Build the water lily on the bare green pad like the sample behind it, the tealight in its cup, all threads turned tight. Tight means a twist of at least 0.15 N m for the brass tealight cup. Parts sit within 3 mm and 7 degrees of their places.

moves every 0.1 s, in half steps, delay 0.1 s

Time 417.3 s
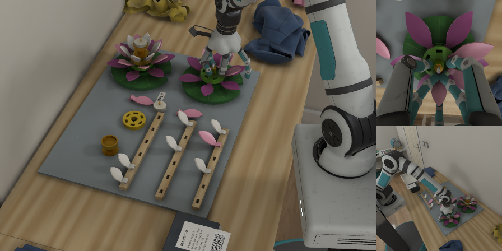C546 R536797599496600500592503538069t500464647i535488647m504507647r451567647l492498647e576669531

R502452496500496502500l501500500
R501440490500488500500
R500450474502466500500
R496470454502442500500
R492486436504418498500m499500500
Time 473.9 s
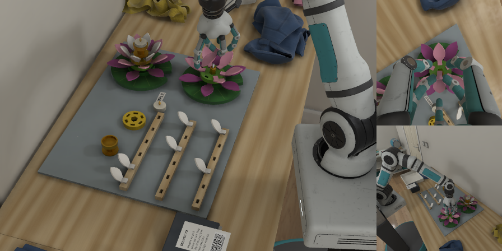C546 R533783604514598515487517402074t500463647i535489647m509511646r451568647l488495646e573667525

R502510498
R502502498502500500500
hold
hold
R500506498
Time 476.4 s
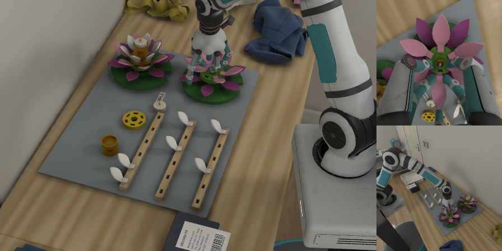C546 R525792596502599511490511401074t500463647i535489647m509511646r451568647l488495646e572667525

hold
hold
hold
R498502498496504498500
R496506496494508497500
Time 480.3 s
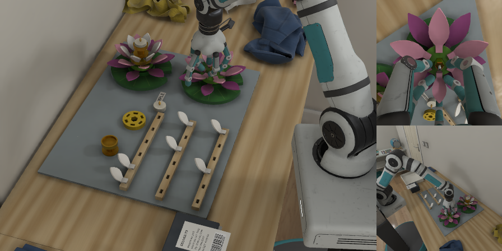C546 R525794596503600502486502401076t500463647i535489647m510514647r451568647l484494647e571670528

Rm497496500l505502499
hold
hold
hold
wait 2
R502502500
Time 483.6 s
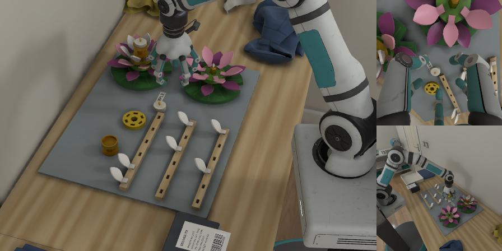C546 R497784575502600501494501400077t500453647i544486647m528538646r473537646l455486647e562668518

R407554428498492504500
R418566435498492504500
R441554453
R467534471498498502500
R487516487
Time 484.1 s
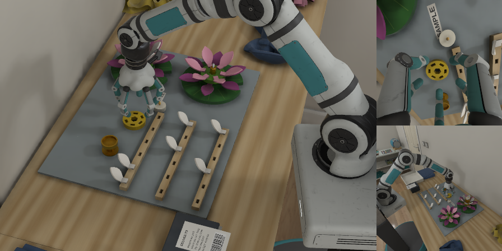C546 R474798557501600500501500400077t500453647i544486647m528538646r473537646l456486647e547678515

hold
hold
hold
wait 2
R502498502
hold
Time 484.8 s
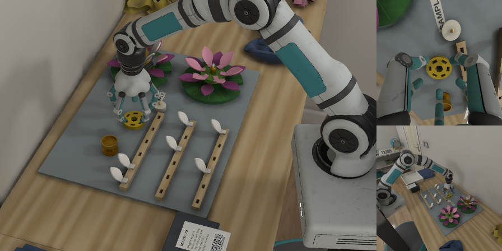C546 R472800555500600499502499400077t500453647i544486647m528538646r473537646l456486647e545680515

hold
hold
R502512498
R502524498502498500500
R502528498
R502526500
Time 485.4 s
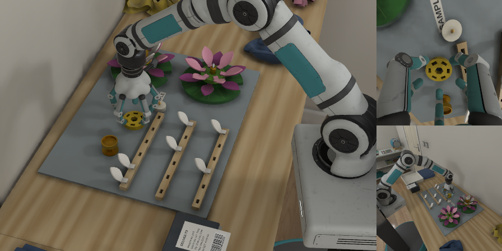C546 R472804555500600500502500400077t500453647i544486647m528538646r473537646l456486647e544682515

R502522500
R502514500
R500508500
hold
R502500498
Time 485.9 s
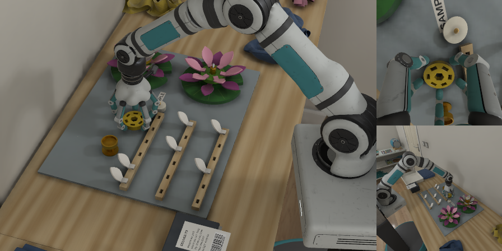C546 R472809555500600500502500400077t500453647i544486647m528538646r473537646l456486647e542684516

hold
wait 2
Rt500504500i496501500m498497500r502497500l503501500
Rt500505500i495501500m497496500r503496500l505502500
Rt500505500i495501500
Rt500505500i495501500m497496500r503496500l505501500
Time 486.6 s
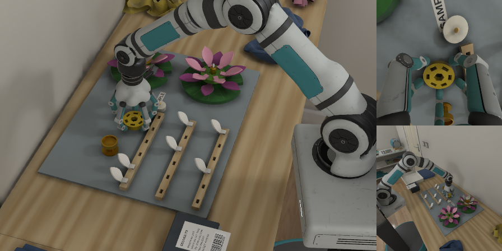C546 R472809555500600500502500400072t500456647i542487647m526536646r475536646l458486647e542684516

Rt500502499i497501499r501498499l503501499
Rt500507498i490503497m494492497r506492497l510503497
Rt500513496i482506494m490486494r511485494l518506494
Rt500516495i478507492m487482492r513481492l522507492
R502492500
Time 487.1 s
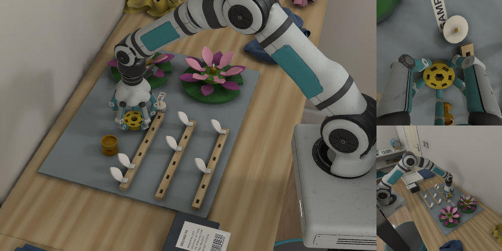C546 R472809555500600500502500400063t500461646i537488646m523532646r477532646l462488646e542684516

R502480500t500514495i481506493m489485494r511483493l519506493
R509456505t500512496i483505494m490487495r510485494l518506494
R522432516500502500500t500511496i484505494m491488495r509486495l516505494
R543416534500504500500i485505495l515505495
R569412554500504500500t500510497i486504495m492489496r508487496
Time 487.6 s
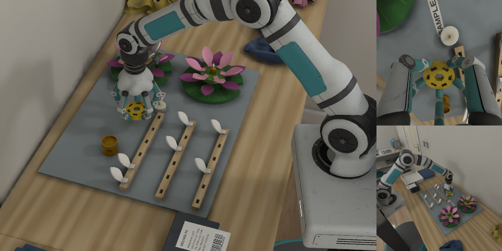C546 R475798557500600500501500400062t500461646i537488646m523532646r477532646l462488646e546679515

R589424568500504500500
R597446575500506500500r509487495
R601470577500506498500
R601488577500506498500
R601496577500506500500
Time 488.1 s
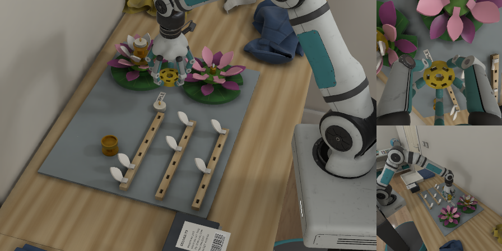C546 R500783577500600500497500400063t500461646i537488646m523532646r477532646l462488646e563668518

R599496577500506500500
R597500573500506498500r508488496l514504496
R591508568500506498500
R571512554
R545512532502502500500t500509497i487504496l514505495
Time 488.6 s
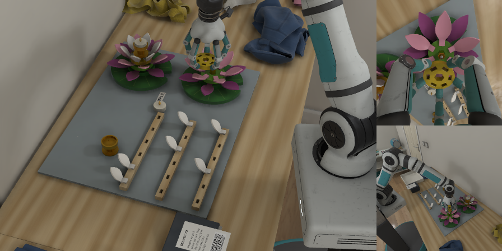C546 R525784597500600499491499400063t500461646i537488646m523532646r477532646l462488646e573667525

R521508514m493490496
hold
R502498500
hold
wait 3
R500498496
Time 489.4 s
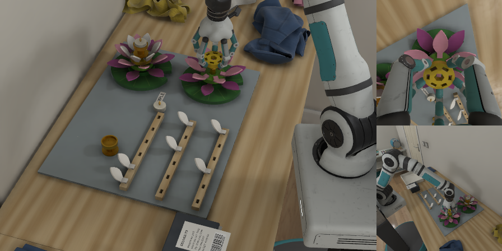C546 R530786600500600500490500400063t500461646i537488646m523532646r477532646l462488646e575668528

hold
hold
hold
R502510498
R504522500
R504522500t500510497m492489496r508487495
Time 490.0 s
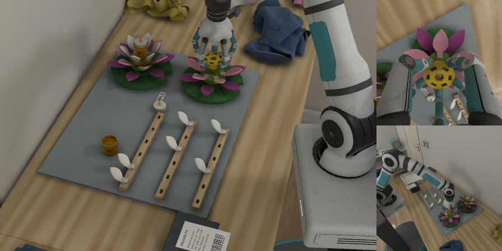C546 R529788600500600500490500400063t500461646i537488646m523532646r477532646l462488646e574669529

R502516500
R502512498
R502510498
R502508498500496500500
R502510498500490500500
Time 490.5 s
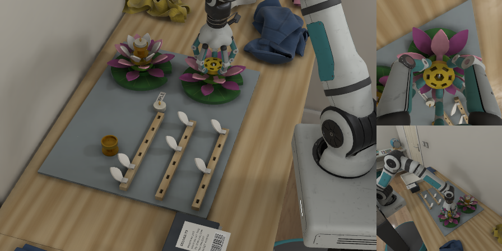C546 R530792600500600500490500400063t500461646i537488646m523532646r477532646l462488646e574670530

R500510498500486500500
R500510498500486500500
R500508498
R502506498
hold
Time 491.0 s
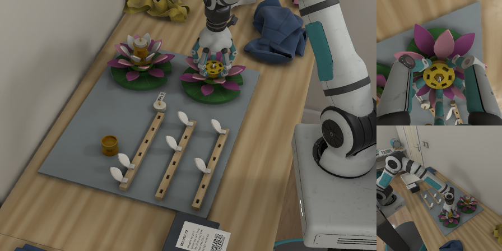C546 R530795600500600500500500400063t500461646i537488646m523532646r477532646l462488646e573671532

R500502498
hold
Ri486503495m492490496r507487495
hold
hold
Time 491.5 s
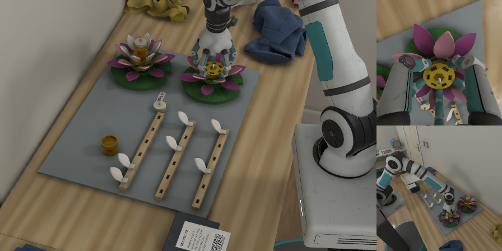C546 R530796600500600500500500400063t500461646i537488646m523532646r477532646l462488646e573671532

Rt500505498i493502498m496495498r504494498l507502498
Rt500501500i500501500m500500501r500500501l501500500
Rt500499500i501500500m500501500r500501500l499500500
Rm500501500r499501500
Rt500499500l499500500
Rt500499500i501500500m501501500r499501500l499500500
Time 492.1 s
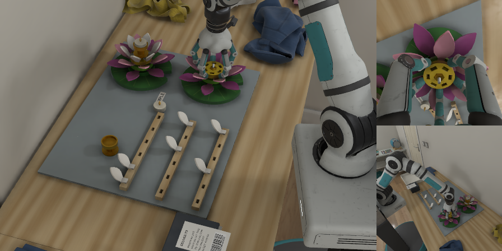C546 R530796600500600500500500400066t500459646i539487646m524533646r476533646l461487646e573671532

Rt500496500i503499500m502503500r497503500l496499500
Rt500496500i503499500l497499500
Rt500496500r498502500
Rt500496500r498502500
R502492500
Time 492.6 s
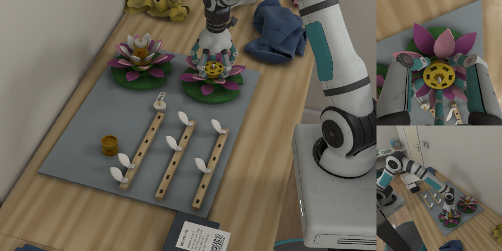C546 R530796600500600500500500400070t500457646i542486646m525535646r475535646l458487646e573671532

R502480500t500496501r499502500
R502462498t500499501
R501444492500504500500
R503444472500516500500i501500500r500500501
R505460443500534500500t500501500l499500500
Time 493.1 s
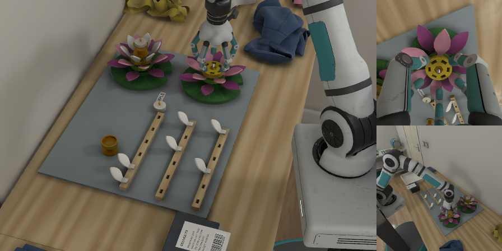C546 R530787599500600500497500400074t500454647i542486646m526536646r474536646l458486646e574668529

R508478413500554500500
R508490389500570500500
R509500375500578500500
R510510371500580500500m501501500
R511526375498580500500
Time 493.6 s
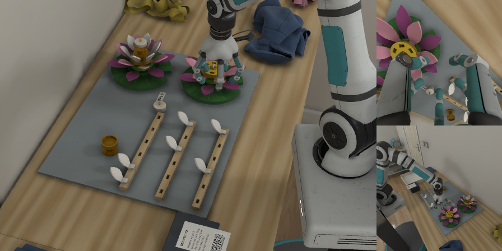C546 R531784572500600501442501419074t500455647i543486646m526536646r474536647l457486646e581658512

R511546380498578500500
R509552399498566500500
R505540425498548500500
R504524457498530500500
R503510484
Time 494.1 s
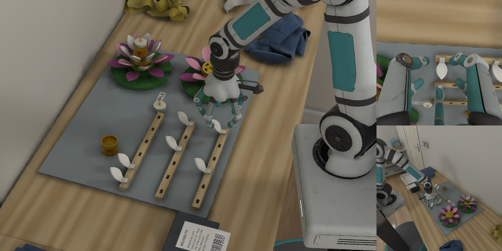C546 R533795545500600501406500465075t500455647i543486646m527537646r474536647l457486646e583654501

hold
R500498500500500500500
hold
hold
Rt500505500i496501500m495493502r505493500l508502502
hold
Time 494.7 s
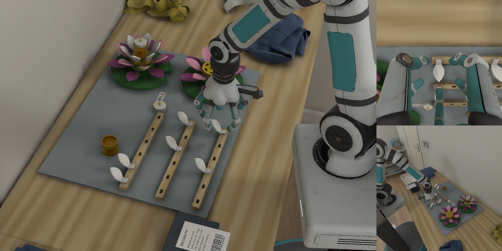C546 R533795544500600500405500468074t500455647i543486646m527537646r474536647l457486646e582654501

Rm494492501l509503501
Rt500501500m493490499l512504499
Rm493491499l511504499
Rm495493499
hold
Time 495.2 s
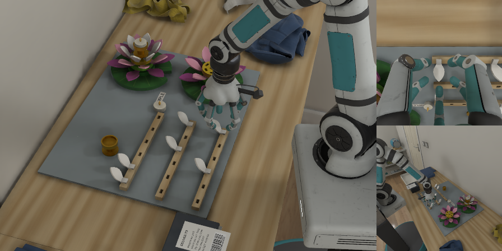C546 R533795544500600500405500468056t500459647i539487646m518525647r479530647l471491647e582654501

hold
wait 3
R502500502
hold
hold
hold
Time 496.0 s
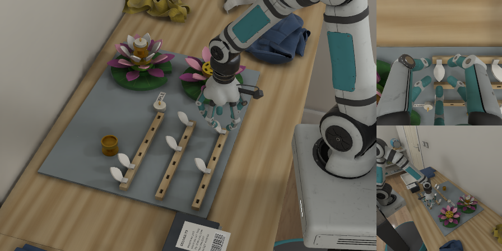C546 R533795544500600500405500468053t500459647i539487646m516521647r479530647l475492647e582654501

R500512502
R500524502500498500500
R500526502
R500524500
R500518500
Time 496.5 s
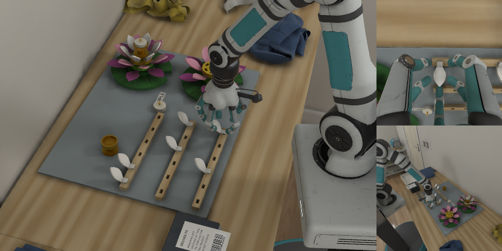C546 R533801544500600500406500467053t500459647i539487646m516521647r479530647l475492647e578656504

R502512500
R502506500
R502504500
hold
hold
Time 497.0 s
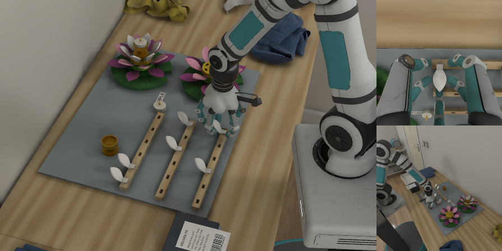C546 R533803544500600500406500467053t500459647i539487646m516521647r479530647l475492647e577657506

hold
Rm495493500r506492500l508502499
hold
Rl507502500
Rm496494498l506502499
Rm493492497l509504498
Rm491490495l511505496
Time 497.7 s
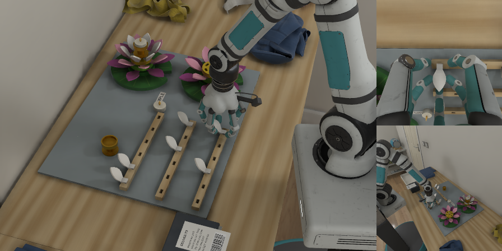C546 R533803544500600500406500467044t500459647i539487646m513517648r484522647l480493648e577657506

Rm489489493l513506495
Rm487488491l514507493
Rm487489491l513508492
hold
hold
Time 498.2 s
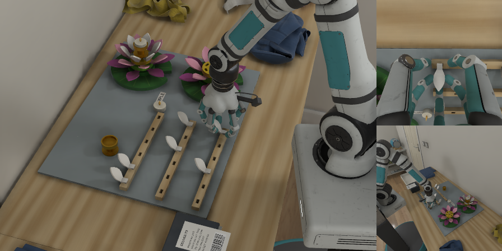C546 R533803544500600500406500467041t500459647i539487646m511515647r485522647l482494648e577657506

R500488500
R500470502500502500500
R503444508500514500500
R503424516500532500500
R503416530500560500500
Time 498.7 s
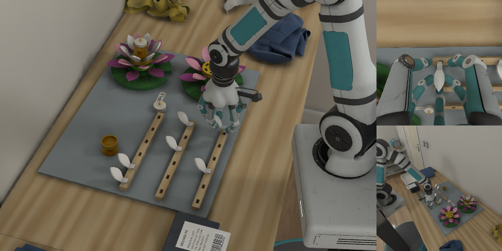C546 R533797545500600500404500471041t500459647i539487646m511514647r485522647l483494647e581655502

R502420542498584500500
R503442550498598498500
R505466552500604498500
R505486554500608498500
R503496554500608498500
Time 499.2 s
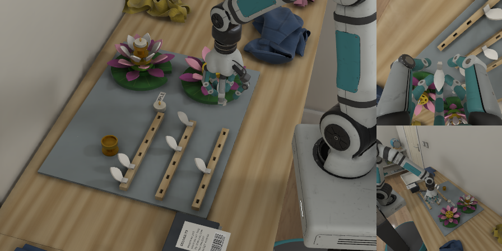C546 R534779556501600499412501547041t500459647i539487646m511514647r485522647l483494647e588653499

R503500554502606496500
R503500552502606496500
R505500552502608498500
R505498554504608498500
R505498552504608496500
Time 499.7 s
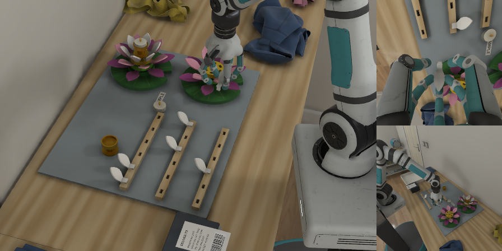C546 R535779573503600498505502600041t500459647i539487646m511514647r485522647l483494647e583656509

R505498552504608496500
R505500552504608498500
R505500552504606498500
R503498550504604496500
R504500548504598496500
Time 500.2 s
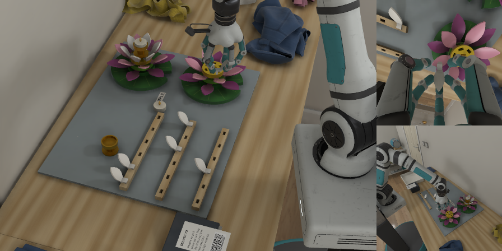C546 R536779586504600497583498556041t500459647i539487646m511514647r485522647l483494647e581660517

R503512538504578498500
R502524524504554498500
R503526510502528498500
R502520502
R500510500
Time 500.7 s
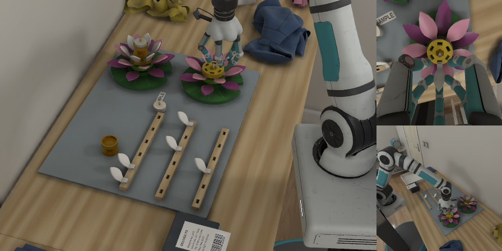C546 R536783595505600497600495497041t500459647i539487646m511514647r485522647l483494647e578664524

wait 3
R502498498
hold
R502498496
hold
hold
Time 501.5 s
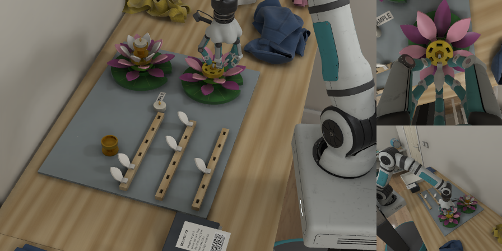C546 R536785595505600497600495497041t500459647i539487646m511514647r485522647l483494647e577665525

hold
R502498500494500499500
R502500502488500497500
R504504500
R504504498
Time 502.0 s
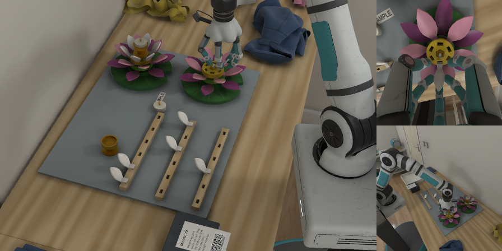C546 R537785595507599491600493497041t500459647i539487646m511514647r485522647l483494647e577667527

R505506493
R505506493
R504506498
R502504500
hold
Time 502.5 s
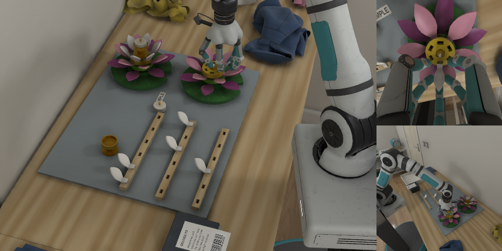C546 R537787594507599491600493497041t500459647i539487646m511514647r485522647l483494647e577667527

hold
hold
R502502498
R502506498
R502508498
R500506498
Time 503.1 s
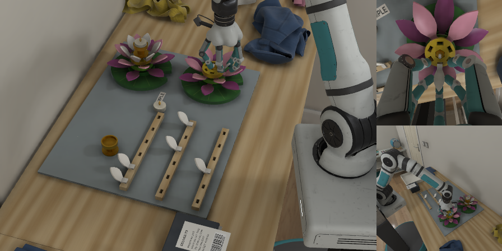C546 R538789594507599491600493497041t500459647i539487646m511514647r485522647l483494647e576667528

R500504498
R502502500
hold
hold
hold
Rm505507500r494508500l492497500
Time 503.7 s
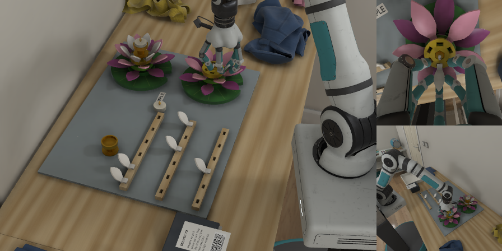C546 R538790594507599491600493497041t500459647i539487646m511514647r485522647l483494647e576668528

hold
Rm505507499l492497499
Rm504506500l493498500
Rm501502500l498500500
Rm500500501
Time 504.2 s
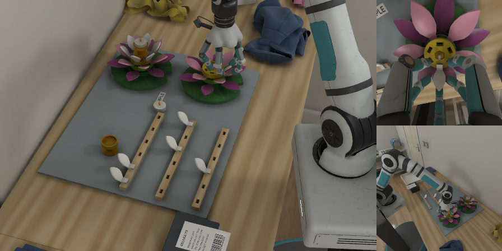C546 R538790594507599491600493497053t500459647i539487646m516522646r479529647l474491647e576668528

hold
Rl501501500
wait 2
R500486498
R498472498500496500500
R497458488498486502500
R495452472498470504500
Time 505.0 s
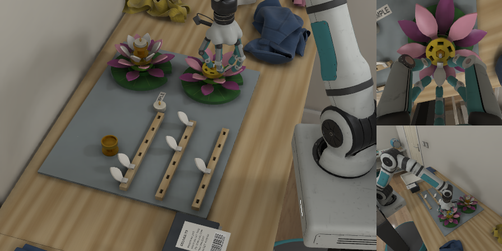C546 R537785593506599491600494502053t500459647i539487646m516521647r479530647l475492647e577666526

R493464446499442506500
R489482425497416508500
R486492411497402508500
R485496407497396508500
R485498405497394508500
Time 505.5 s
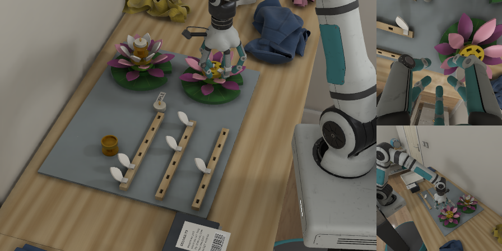C546 R533780573505600494570501572053t500459647i539487646m516521647r479530647l475492647e581658512

R485500407495392509500
R485500407497392508500
R487498407497394508500
R487498405497394506500
R485500407499392506500
